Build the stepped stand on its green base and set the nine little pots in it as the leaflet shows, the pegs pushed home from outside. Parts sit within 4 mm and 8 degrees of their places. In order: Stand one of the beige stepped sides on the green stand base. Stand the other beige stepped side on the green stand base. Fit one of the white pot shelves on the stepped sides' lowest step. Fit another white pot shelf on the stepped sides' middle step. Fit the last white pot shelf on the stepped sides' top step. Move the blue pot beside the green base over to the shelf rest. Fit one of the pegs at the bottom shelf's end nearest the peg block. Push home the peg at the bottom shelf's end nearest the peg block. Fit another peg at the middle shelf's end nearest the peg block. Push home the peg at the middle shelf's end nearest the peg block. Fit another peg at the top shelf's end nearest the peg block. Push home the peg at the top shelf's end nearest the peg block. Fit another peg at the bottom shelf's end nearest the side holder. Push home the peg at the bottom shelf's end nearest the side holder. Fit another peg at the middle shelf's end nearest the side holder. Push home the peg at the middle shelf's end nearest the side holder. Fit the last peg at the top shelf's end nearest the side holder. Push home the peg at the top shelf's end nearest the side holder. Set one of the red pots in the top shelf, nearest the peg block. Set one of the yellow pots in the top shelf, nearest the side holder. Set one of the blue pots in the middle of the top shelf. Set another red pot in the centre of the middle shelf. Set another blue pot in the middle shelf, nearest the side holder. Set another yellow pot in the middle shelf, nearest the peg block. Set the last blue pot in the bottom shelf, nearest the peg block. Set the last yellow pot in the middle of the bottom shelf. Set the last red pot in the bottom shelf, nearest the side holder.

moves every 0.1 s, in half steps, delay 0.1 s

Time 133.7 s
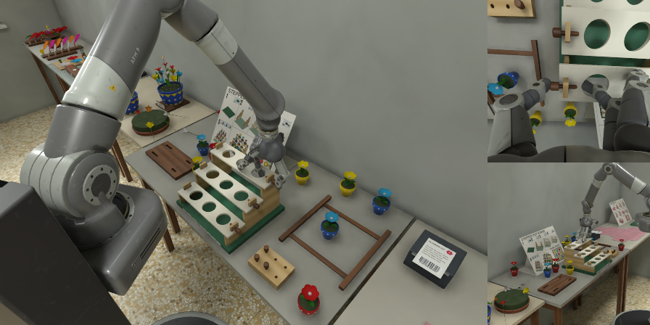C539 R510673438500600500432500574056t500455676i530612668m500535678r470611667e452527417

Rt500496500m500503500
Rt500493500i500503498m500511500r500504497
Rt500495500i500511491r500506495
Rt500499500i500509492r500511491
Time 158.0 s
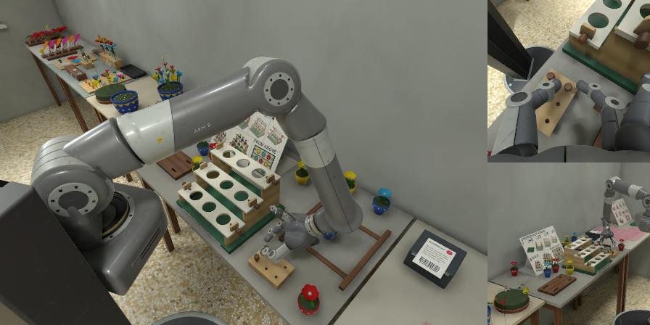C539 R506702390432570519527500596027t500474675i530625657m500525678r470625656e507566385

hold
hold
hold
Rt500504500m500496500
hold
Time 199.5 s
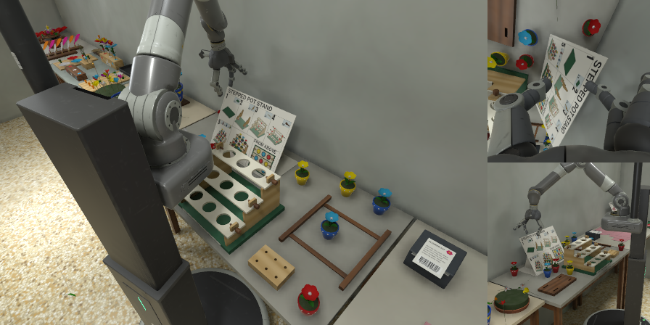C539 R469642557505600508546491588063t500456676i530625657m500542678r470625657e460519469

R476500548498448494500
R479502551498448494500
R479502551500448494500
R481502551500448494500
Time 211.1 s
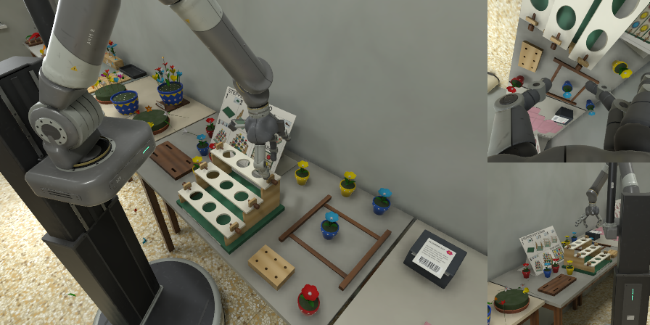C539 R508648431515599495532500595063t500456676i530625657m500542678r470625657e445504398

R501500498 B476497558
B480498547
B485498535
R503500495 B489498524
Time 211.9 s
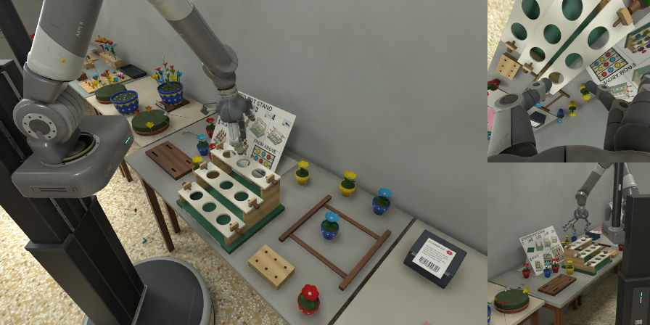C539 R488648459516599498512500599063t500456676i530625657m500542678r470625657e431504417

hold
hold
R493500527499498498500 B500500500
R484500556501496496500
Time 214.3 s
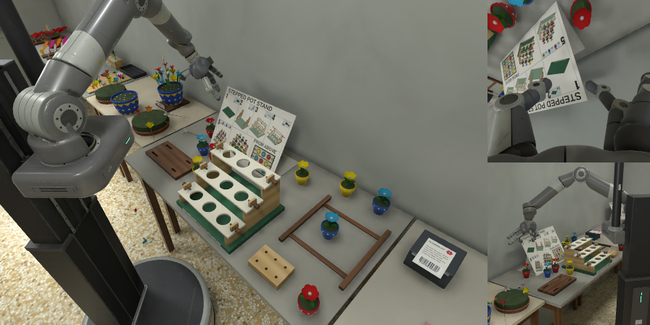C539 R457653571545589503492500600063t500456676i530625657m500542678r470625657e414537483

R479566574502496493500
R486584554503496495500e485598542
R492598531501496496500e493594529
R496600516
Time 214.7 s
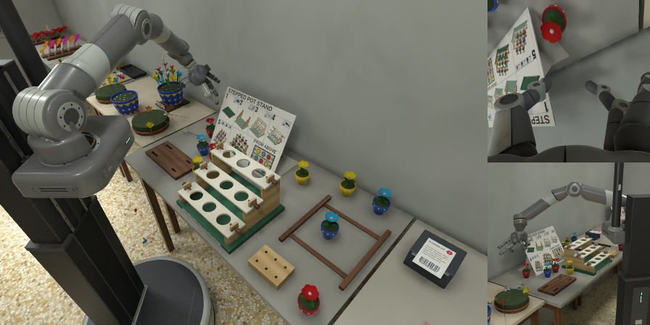C539 R453669586549587504491501600063t500456676i530625657m500542678r470625657e408559496

R497584505
R500560500
R501532498
hold
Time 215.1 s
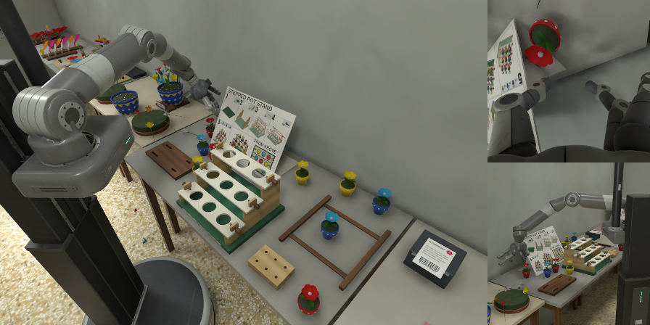C539 R452685587550587504490501599063t500456676i530625657m500542678r470625657e407575499

hold
hold
hold
R500474500
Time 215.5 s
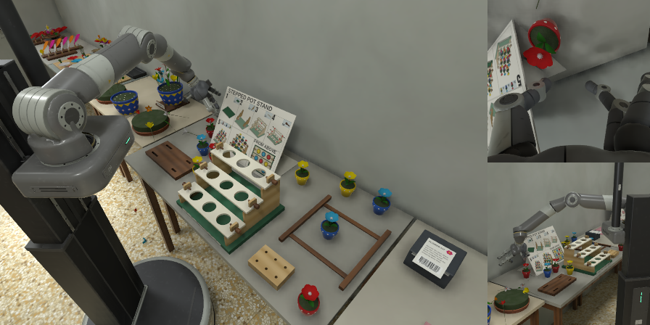C539 R452686587550587505490500599063t500456676i530625657m500542678r470625657e407575499

R500446500
R499424498
R499420496501500502500
R499430496501502504500
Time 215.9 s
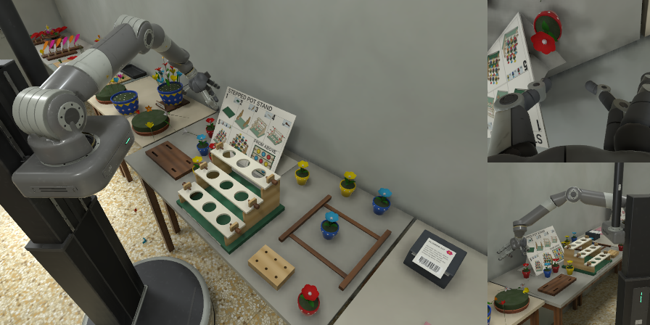C539 R452673587550587506489500599063t500456676i530625657m500542678r470625657e407567498

R498452492499504504500
R492474486499508511500
R486496479501512518500
R484522471503516524500
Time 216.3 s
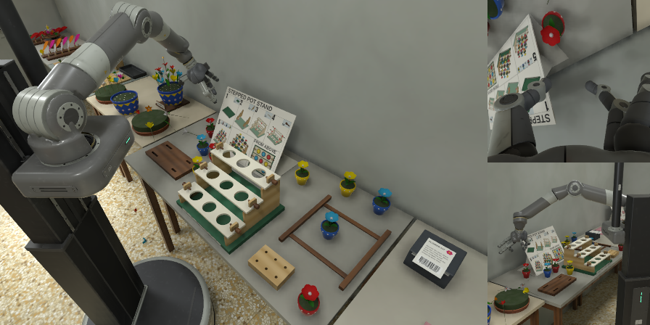C539 R451664585544590504494499600063t500456676i530625657m500542678r470625657e409558495

R484546465502520529500
R482568466500520529500
R480578466499520527500
R484568473500516523500
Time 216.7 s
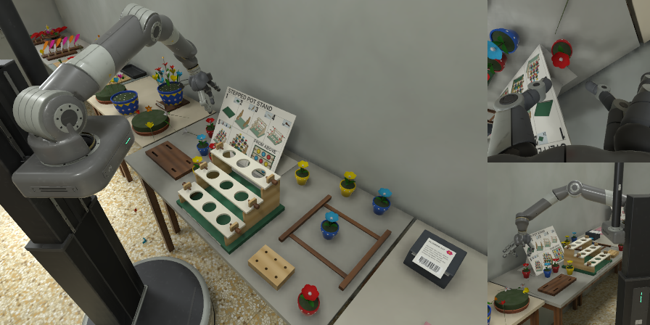C539 R446676577525597500509498600063t500456676i530625657m500542678r470625657e416559492

R490550480498512517500
R495526489
hold
R498500499
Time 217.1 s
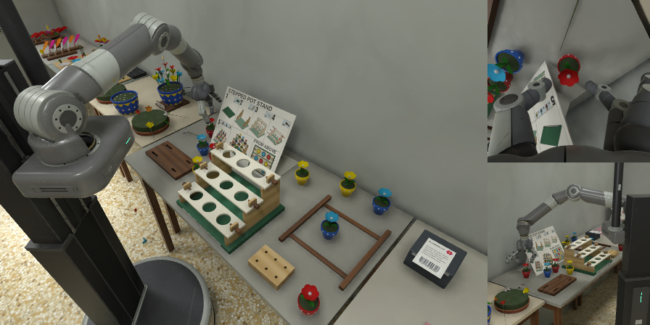C539 R444686574516599497516500599063t500456676i530625657m500542678r470625657e421566492

hold
hold
hold
R500522500t500497500m500503500
R500548500
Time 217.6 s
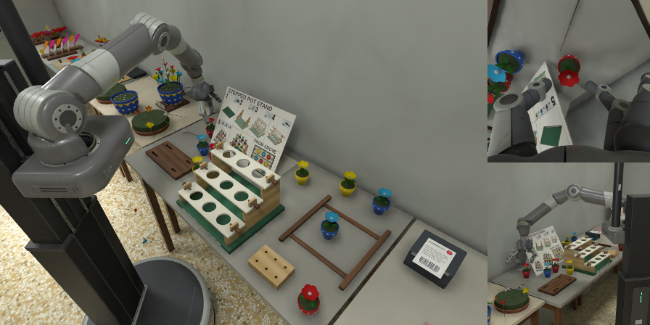C539 R444686574516599497516500599063t500456676i530625657m500542678r470625657e421566492

R500562500
R500562500
R499552498e504542501
R500538500
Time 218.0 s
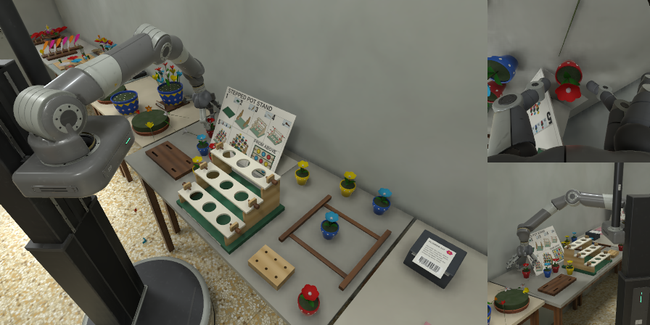C539 R444698574515599497516501599068t500453676i530625657m500545678r470625657e421575494

R502518501
hold
R499498498
hold
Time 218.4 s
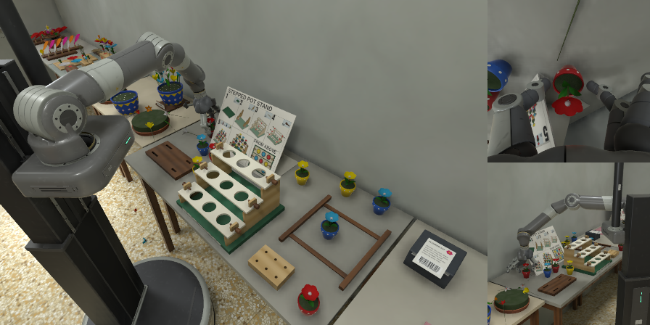C539 R444703574516599497516500599068t500453676i530625657m500545678r470625657e421580494

Rt500504500m500496500
Rt500511500m500489500
Rt500503500i500498501m500496500r500498501
Rt500502500i500500501m500498500r500500501
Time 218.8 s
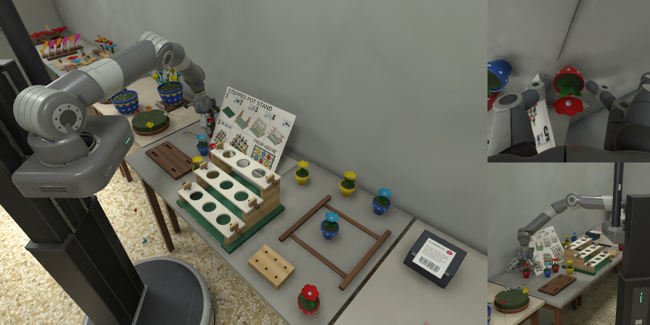C539 R444703574516599497516500599062t500456676i530625657m500541678r470625657e421580494

Rt500501500m500498500
Rt500505499i500498502m500493499r500498502
Rt500508499i500493506m500488498r500494505
Rt500508499i500493506m500488498r500493506
Rt500508499i500492506m500488498r500492506
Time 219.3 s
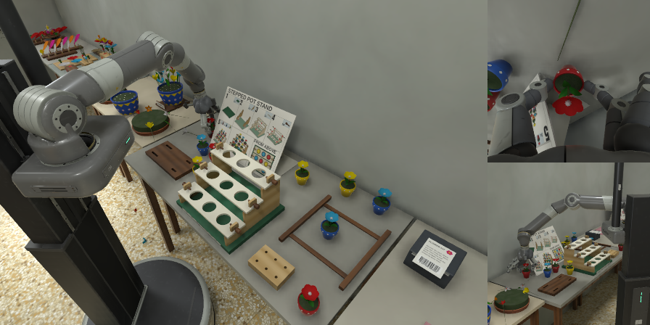C539 R444703574516599497516500599055t500459675i530622659m500537678r470622659e421580494

R500496500t500509499i500492506r500492506
R500490500i500492506r500492506
R500478500t500508499i500492505r500492505
R500462500i500492505m500487497r500492505
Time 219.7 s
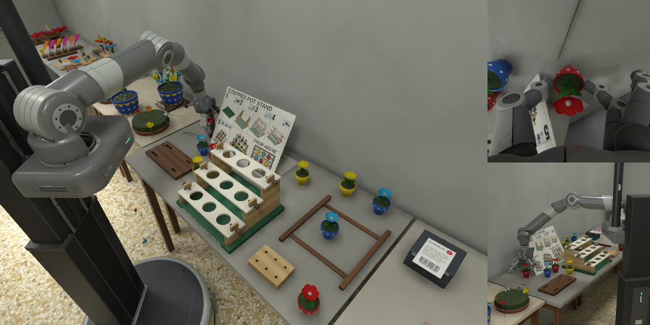C539 R444702574516599497516500599054t500460676i530612667m500537678r470613666e421579494

R499434498i500492505r500492505
R501412496i500492505r500492505
R504398493i500492504r500492504
R504396486r500493503
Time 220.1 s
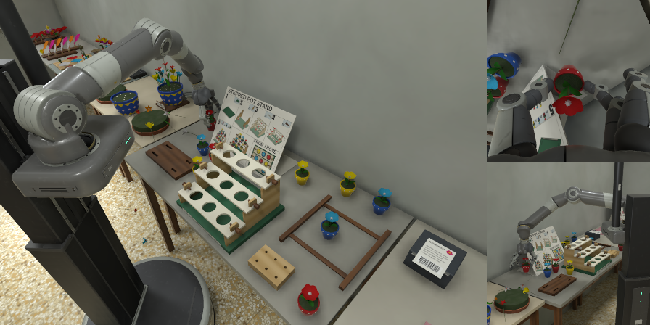C539 R444689573516599498516500599054t500460676i530603673m500537678r470603672e422568492

R507396481500502500500
R510396475498504501500i500496501r500496502
R514398467499504502500
R520404459499504502500
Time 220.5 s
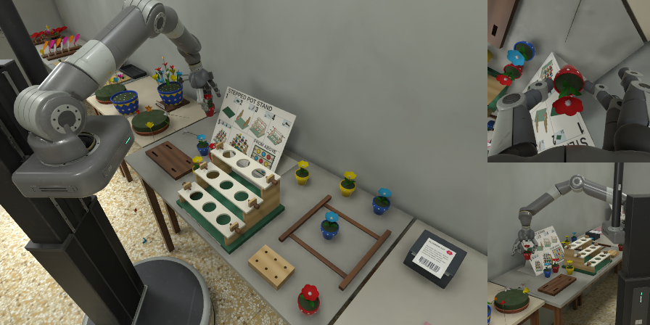C539 R446666569516599498517499599054t500460676i530596675m500537678r470596675e423549485

R525412449498506501500e514430446
R528422438498506501500
R536448421498508501500
R541474410498510501500
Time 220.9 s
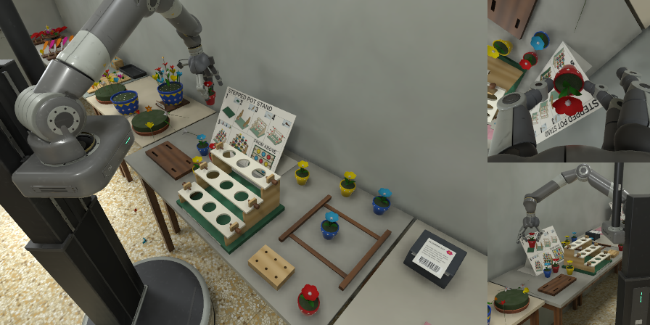C539 R451646558515599498520499598054t500460676i530594676m500537678r470594677e426532473

R545494407498510501500
R544504405498508501500
R544510403498510501500
R544510405500510500500
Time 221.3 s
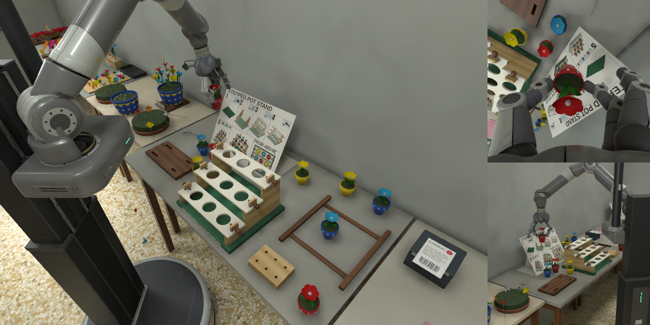C539 R460644538515599496527500596054t500460676i530594676m500537678r470594677e429521460

R546510404500508500500
R546510404499510502500
R544512405499510502500
R544512405498508501500
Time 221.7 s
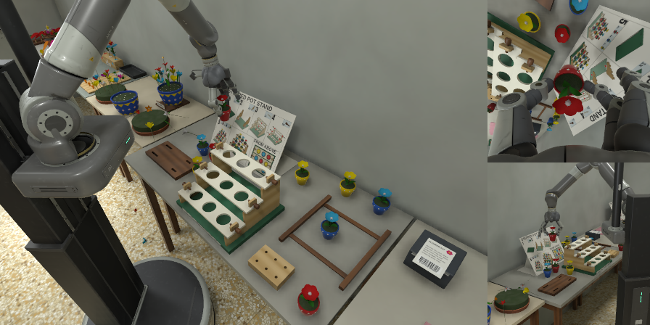C539 R470646516514599495534500594054t500460676i530594676m500537678r470594677e432515448

R542510405498508501500
R544510405500510500500
R544512405499510498500
R544510405498510499500
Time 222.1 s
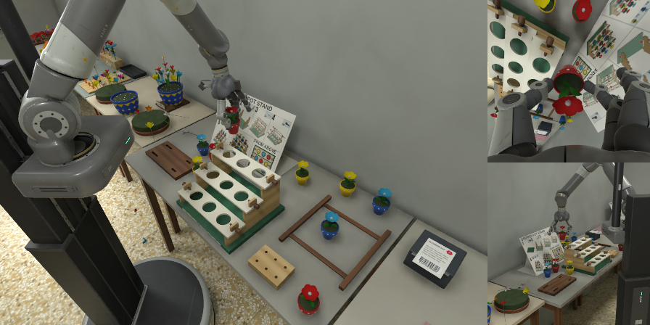C539 R480649495514599494540500591054t500460676i530594676m500537678r470594677e434512438

R544510405498508501500
R544512405500508500500
R544512405500510500500e515498450
R544510405500510500500
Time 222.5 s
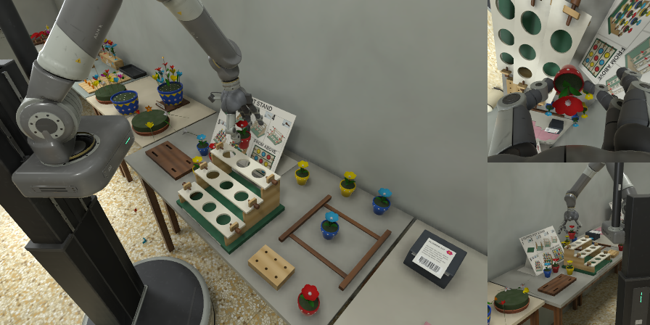C539 R490651474514599493546500589054t500460676i530594676m500537678r470594677e436510428

R543512407500508500500
R538514413499508498500
R530520436498506499500
R518524462498504501500
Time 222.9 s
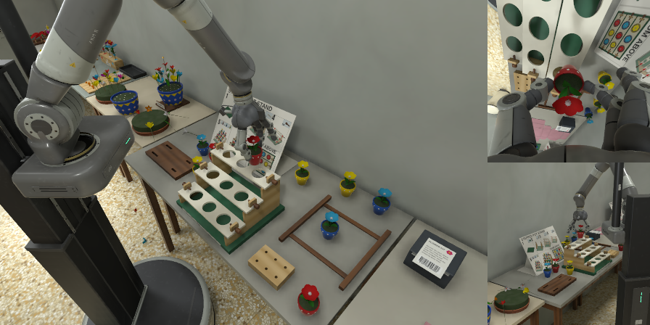C539 R499654453513599492552500585054t500460676i530594676m500537678r470594677e440511418

R506518486
R501506496
hold
hold
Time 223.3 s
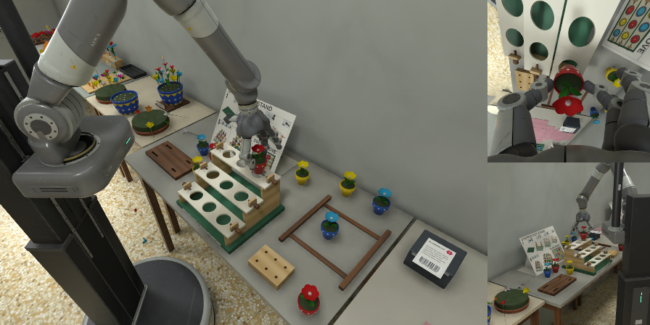C539 R501658448513599491554500584054t500460676i530594676m500537678r470594677e442513417

hold
R498508501
R496518499
R498522499
